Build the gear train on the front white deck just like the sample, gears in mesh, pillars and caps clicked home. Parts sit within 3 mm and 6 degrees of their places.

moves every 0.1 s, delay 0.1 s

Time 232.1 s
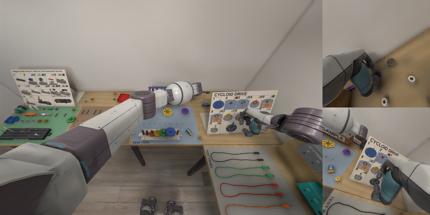C550 R607624322500600500514500599011t524536633i526580635m509554593e672543205 L572677435501599514497514401001t524458633i527428636m509444579e482594334 E509550

L526500488500507500500e512497497
L524501488500507500500e511499496
L519502490500507500500e509500496
L512503493
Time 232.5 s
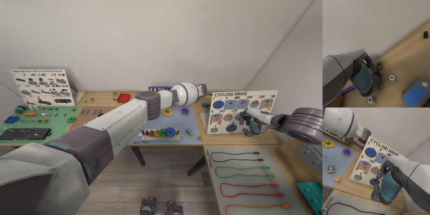C550 R607624322500600500514500599011t524536633i526580635m509554593e672543205 L582677431502599514487514402001t524458633i527428636m509444578e487593332 E509550

L507502496500502499500
hold
L500502500500501500500
hold
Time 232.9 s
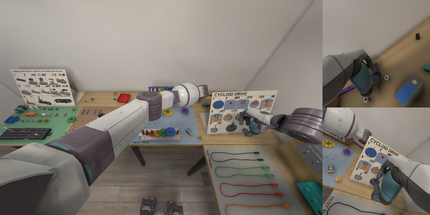C550 R607625322500600500514500599011t524536633i526580635m509554593e672544206 L584678430502599514485515402001t524458633i527428636m509444578e488594332 E509550

hold
L500501500t501497499
L500500500t500499500i500501500
Lt500501500i500499500
hold
Lt500501500
Lt500502500i500498500
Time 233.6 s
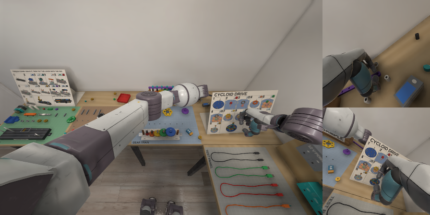C550 R607625322500600500514500599011t524536633i526580635m509554593e672543205 L584677430502599514485514402003t524459633i527427636m509444578e487594332 E509550

L500498500t500504500i499496500
L500495500t500507500i499492500m500501504
L497488502m500500507
L491482503499500500500t500503500m500500507
L480482506497500500500i500498499m500500508
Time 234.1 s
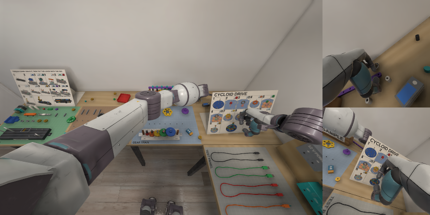C550 R607625322500600500514500599011t524536633i526580635m509554593e672543205 L583674430502599514485515402013t524465633i526419636m509445584e483592334 E509550

L468486509495500501500m500500506
L460490512493500501500m500501506e466492513
L457490513493500501500e465491513
L459491512493500501500e468492510
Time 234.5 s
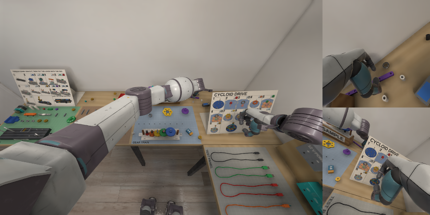C550 R607625322500600500514500599011t524536633i526580635m509554593e672543205 L570668433501600508485508402013t524465633i526418635m509445592e470589339 E509550

L464494510494500501500e473494507
L475495507496500501500
L486497505497500500500
L495499502
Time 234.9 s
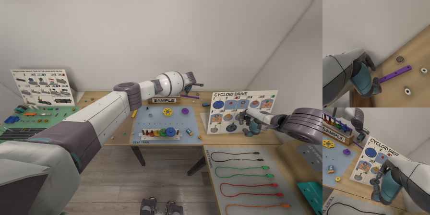C550 R607624322500600500514500599011t524536633i526580635m509554593e672543205 L557666437500600501484501401013t524465633i526418635m509446593e462588341 E509550

hold
hold
hold
L500502499
L500506499
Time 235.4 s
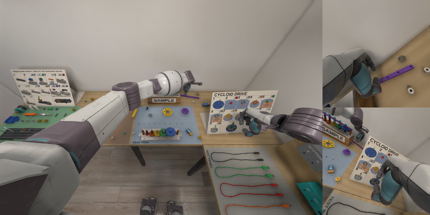C550 R607625322500600500514500599011t524536633i526580635m509554593e672543206 L556666437501600500484500401013t524465633i526418635m509446593e461588341 E509550

L501514498500501501500
L502520498
L502524497
L501524498
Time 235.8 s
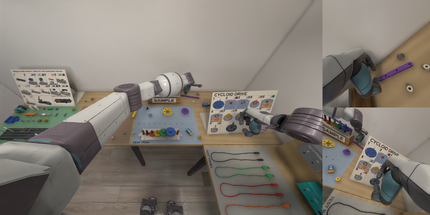C550 R607625322500600500514500599011t524536633i526580635m509554593e672544206 L557672436500600500484500401013t524465633i526418635m509446593e464591340 E509550

L500520499
L501513500
L500507500
L500504499
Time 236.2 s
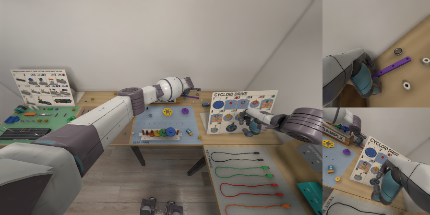C550 R607624322500600500514500599011t524536633i526580635m509554593e672543206 L557678436500600500484500401013t524465633i526418634m509446593e467593338 E509550

Li500500501
hold
hold
L499502500t501497500i500502501
L499500499t500495500i500504501
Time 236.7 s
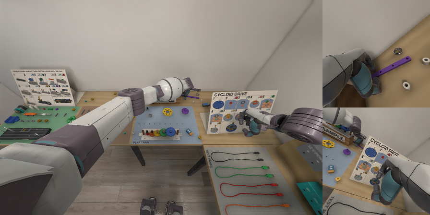C550 R607625322500600500514500599011t524536633i526580635m509554593e672544206 L557678436500600501484501401012t524465633i526418634m509446593e467594338 E509550

hold
L500500500i500504501
Lt500499500i500504500
Li500504500
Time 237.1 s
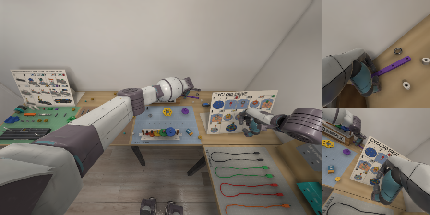C550 R607625322500600500514500599011t524536633i526580635m509554593e672543206 L557678436500600500484500401005t524461633i526424635m509446593e467593338 E509550

Lt500498500i500505500
Lt500497500i500504500
Lt500496500i500504500
Lt500500499i500501499
Lt501497498i501503498m500500497
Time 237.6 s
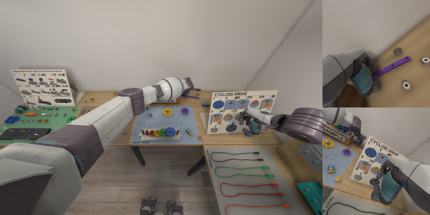C550 R607625322500600500514500599011t524536633i526580635m509554593e672543206 L557678436500600500484500401002t524459633i527428635m509446593e467593338 E509550

L500500500t501494497i501506497m500501496
L500495500t501493497i501507497
L500488500t501492497i501508497m500500496e494492505
L500473500m500500496
L500461500m500500496
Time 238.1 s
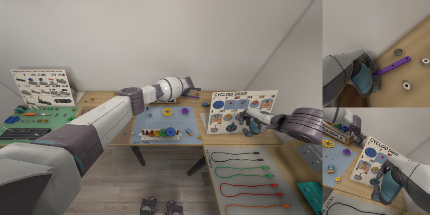C550 R607624322500600500514500599011t524536633i526580635m509554593e672543205 L557675436500600500484500401001t524458633i527428635m509446587e464591340 E509550

L501460500500501500500m500500496
L500470500m500500496
L501484499
Lm500499497
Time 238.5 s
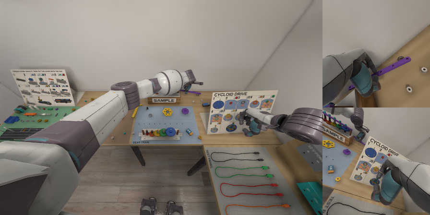C550 R607625322500600500514500599011t524536633i526580635m509554593e672543206 L557661436500600501483501401001t524458633i527428635m509446582e460586342 E509550

hold
hold
L499497501m500499498
L499493500
